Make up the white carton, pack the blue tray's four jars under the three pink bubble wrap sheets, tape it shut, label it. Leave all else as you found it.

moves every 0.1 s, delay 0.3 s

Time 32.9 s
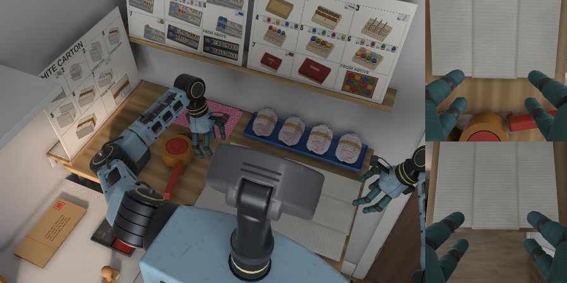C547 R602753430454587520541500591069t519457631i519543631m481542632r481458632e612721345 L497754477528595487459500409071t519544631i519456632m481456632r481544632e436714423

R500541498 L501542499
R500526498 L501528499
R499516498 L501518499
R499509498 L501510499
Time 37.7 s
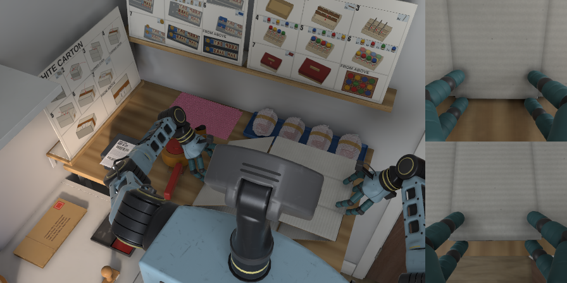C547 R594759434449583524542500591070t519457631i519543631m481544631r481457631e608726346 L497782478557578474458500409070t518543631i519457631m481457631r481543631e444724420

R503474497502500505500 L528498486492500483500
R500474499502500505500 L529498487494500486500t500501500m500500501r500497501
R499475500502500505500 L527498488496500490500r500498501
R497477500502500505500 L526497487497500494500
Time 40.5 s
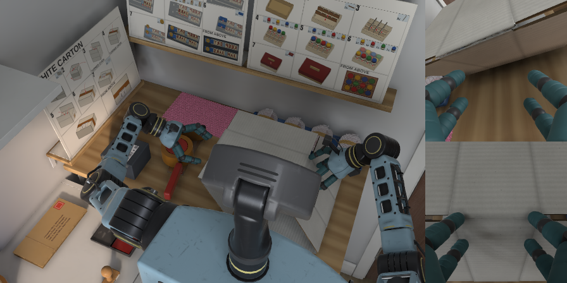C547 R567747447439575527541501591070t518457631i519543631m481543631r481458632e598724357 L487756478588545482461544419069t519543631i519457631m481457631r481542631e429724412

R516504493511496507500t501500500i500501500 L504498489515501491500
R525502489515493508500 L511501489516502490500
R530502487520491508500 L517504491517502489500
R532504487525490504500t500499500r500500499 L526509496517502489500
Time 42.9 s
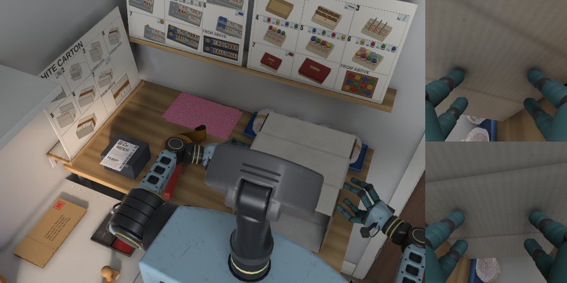C547 R595764438435506576506401513071t519457631i519544631m481543631r481457631e592744332 L522765471598519496481590460070t519542631i519457630m481457631r481542631e444741401

Ri500497501 L504500497
R495499502 L504499497
R495497502 L504497497t500501500
R495491502497500501500 L504491496497500502500
R494482501492500503500 L504483496493500504500
R494472499485500506500t500502500i500495501m500496500r500505501 L503473494485500507500
R493466498478500509500t501506499i500490500m500490499r500510500 L502466493478500510500
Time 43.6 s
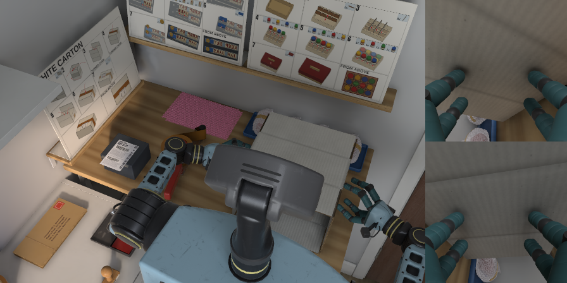C547 R595763438435506576506401513071t518456632i519543631m481543631r481457631e592744332 L522764471598518496482590460070t518543631i519458631m481457631r481542631e444741401

R493464497473500512500t501510499i500485499m500485498r500515499 L502464492473500513500
R493467497469500514500i500487499m500490499r500510499 L501466492470500515500i500499501
R493471497468500515500t500505500i500494500m500498500r500502500e524485504 L501471492469501515500t501500501
R493476497467500515500t500501501i500501501m500505501r500496501 L501476492468501515500i500499500
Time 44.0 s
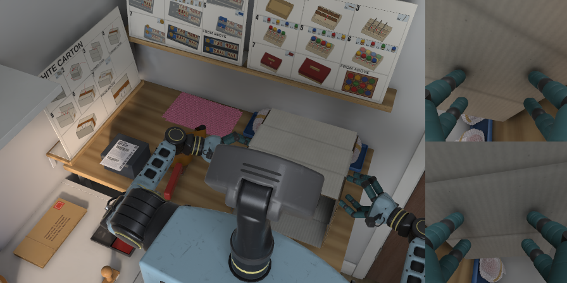C547 R595754437434514574515406531067t518457631i519541631m481537631r481463631e594744329 L521756470596525492475578443070t518544631i519458631m481457631r481542631e441739402

R493482496468500515500t500499501i500504501m500507501r500493501 L501481491468500515500i500499500
R492486495468499515500i500505501m500507501r500494501 L501485491468500515500t501500500
R492492495468500515500t501498500i500506501m500505500r500495500 L501491490468500515500i500498500
R492496495467500515500m500504500r500496500 L501496491468500515500
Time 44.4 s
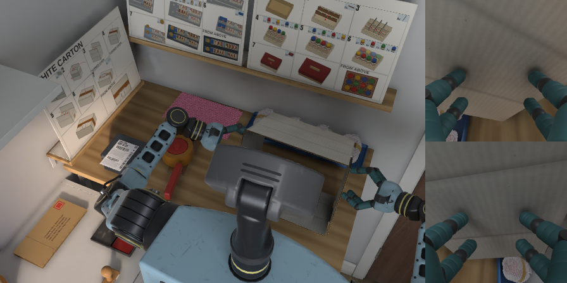C547 R594745435430531564531432566056t518461631i519534630m481534631r481466631e604739329 L520746468590538478462542417070t518544631i519458631m481457631r481542631e437731411

R492503495467500514500t501497500i500507501m500503500r500497500 L501502490468500516500t501500500
R492508495468500514500r500497500 L501507490468500516500
R492515495469500514500m500502500 L501513491470500515500
R493519496471500513500 L501518491472501513500
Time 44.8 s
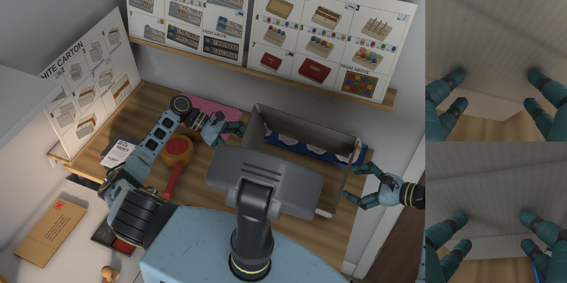C547 R593743433423540550540468586057t518461631i519534631m481539631r481461631e607734335 L519744465583541463459501409070t519543631i519457631m481457631r481542631e440726417

R493521496476500510500i500506500 L502520492478501511500
R494519497483500506500 L502519493484501508500
R496514497490500503500 L501514495
R500508497 L498508497t501502501i500501501
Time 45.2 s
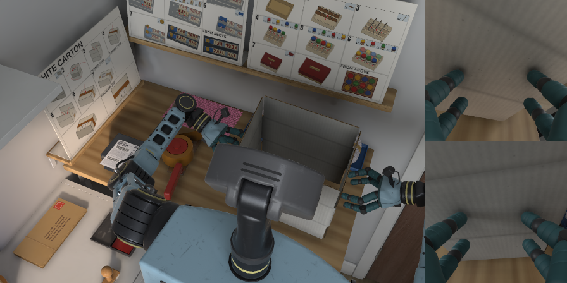C547 R592748431417541537542501591059t518460631i519536631m481541631r481459631e608731339 L518748464577539450461467414070t519542631i519456631m481457631r481542631e445725420

R504503496 L494503499
R508500494r500499500 L491500502
R510499494t500498500i500504500m500502500r500498500 L490499503500500501500t499500500i500501500
R508499495i500503500 L492498503
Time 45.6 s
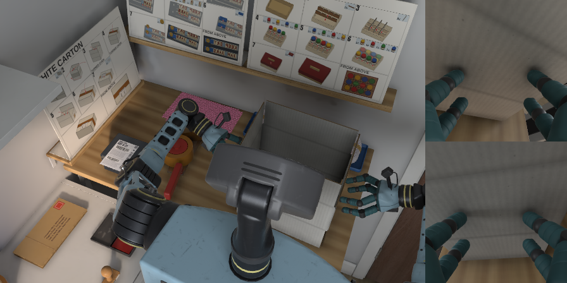C547 R591753430415541532541514590063t519459631i519539631m481541631r481459631e607730342 L518753463575537445462456418071t519543631i519456631m481457631r481542631e449724421

R505499497 L495498501t499499499
hold
hold
hold
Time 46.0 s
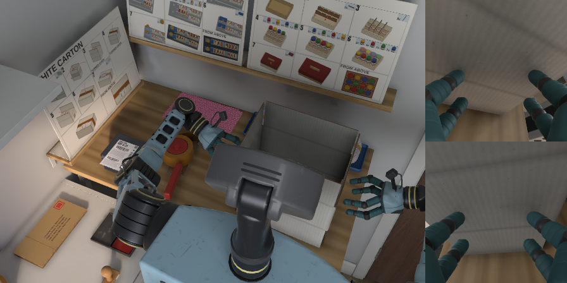C547 R594753429415542532541514590069t519457631i519542631m481542631r481458631e608729341 L515753464575538445462456418070t519544632i519457632m481457631r481542631e449724422

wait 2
R502493497t500512500i500488500m500488500r500512500 L497493499t500488500i500511500m500511500r500488500
R504484496501500500500 L495484500501500499500
R505470496502500500500t500512500i500488500m500488500r500512500 L494470501504500496500t500488500i500511500m500511500r500488500e488493501
R504457497504500501500t500503499i500495499m500495499r500505499 L495457502508499493500t500495500m500510500r500495500
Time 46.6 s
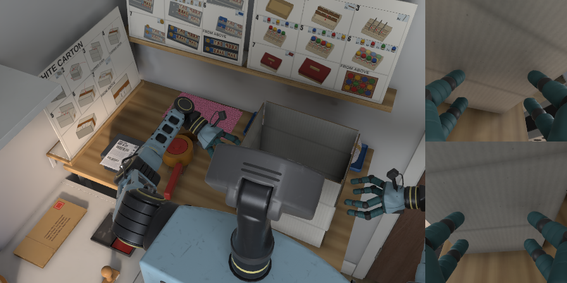C547 R595753429415542532541514590069t519457631i519543631m481542631r481458631e608729342 L514753464575538445462456418069t519543631i519458632m481457631r481542631e449723422

R502446498507500502500t500515497i500478495m500478495r500522495 L499446501514499489500t500495500i500506500m500505500r500495500
R499440499509500503500t500504500i500495500m500495500r500505500 L502440500518499485500t500499500i500502500m500501500r500498500
R496440500510500504500t500507499i500490498m500489498r500511498 L504440498519499483500t500492498i500512497m500511497r500487497
R495444501510501504500t500497502i500505502m500506502r500494502 L505444498519499483500t500499500i500503499m500502499r500498499
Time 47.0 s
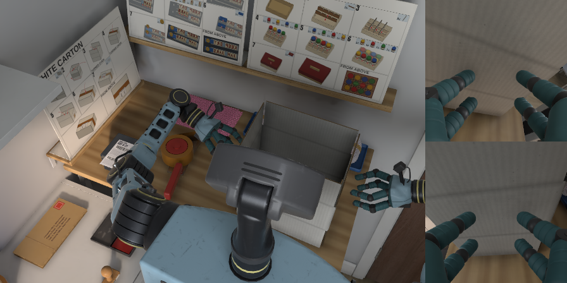C547 R596742428415541534541512590044t519470631i519530631m481530631r481470631e610728340 L513742465577537448461463416044t519530631i519469632m481470632r481530631e445722422

R495456501508500503500m500505501r500495501 L505456498515499486500t500493498i500513497m500513497r500489497
R497469501506500502500t500497501i500505502 L504469499511499490500t500502501i500498501m500498501r500503501
R498483500 L502482499506499494500m500497501
R499492500
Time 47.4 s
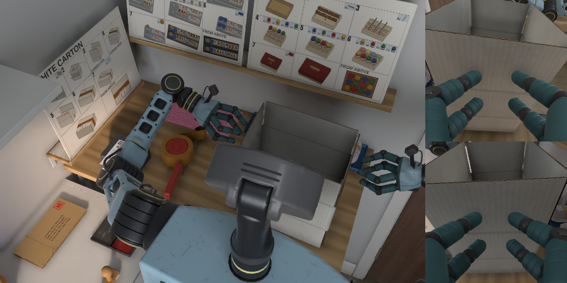C547 R595722429414534539542503591030t519476631i519522630m481522630r481478630e612726341 L514722466584534457458490410033t519525630i519476630m481476630r481523630e439721420

hold
hold
hold
hold
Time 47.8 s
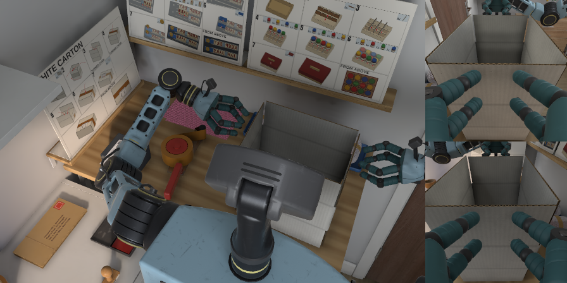C547 R595716429414531539542500591035t519474631i519525631m481525631r481475631e612725342 L515716466586531461459500409035t519526631i519475631m481475631r481525631e438720420

hold
R500500498
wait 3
R495499499501500501500 L504499495499500499500
R489498501 L510498492
R479497504500500500500 L519497487500501501500
R472497508498501496500 L527496483503501504500
